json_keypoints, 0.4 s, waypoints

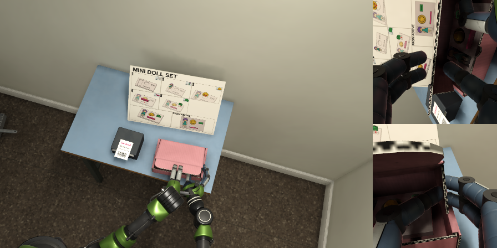R 608 -91 897, 97 -2 -22, -2 -100 1, 0, tips 0 3 140, 12 16 145, -12 17 145. L 542 -3 972, 85 6 -53, -53 -4 -85, 20, tips 0 19 146, 12 -18 146, -12 -17 146. Base. Camera 133 -53 2477, 38 4 -92, 26 -96 6
{"right": {"points": [491.0, -87.9, 923.6, 608.1, -80.6, 896.7, 607.7, -100.6, 896.8], "thumb": [0.0, 2.8, 140.2], "index": [11.5, 15.9, 145.1], "middle": [-11.5, 17.1, 145.4]}, "left": {"points": [440.6, -10.1, 1035.2, 531.6, -3.3, 954.8, 552.6, -1.8, 988.6], "thumb": [0.0, 19.1, 145.6], "index": [11.5, -18.2, 146.3], "middle": [-11.5, -17.5, 146.4]}, "base": [0.0, 0.0, 0.000]}

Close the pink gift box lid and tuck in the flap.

{"right": {"points": [491.1, -87.9, 923.3, 608.3, -80.4, 896.3, 607.9, -100.4, 896.4], "thumb": [0.0, 17.4, 130.4], "index": [11.5, -0.7, 137.5], "middle": [-11.5, 0.9, 139.2]}, "left": {"points": [445.7, -9.9, 1031.5, 536.7, -3.3, 951.0, 557.8, -1.8, 985.0], "thumb": [0.0, 19.3, 145.3], "index": [11.5, -17.9, 146.3], "middle": [-11.5, -17.5, 146.5]}, "base": [-0.4, -0.6, 0.000]}
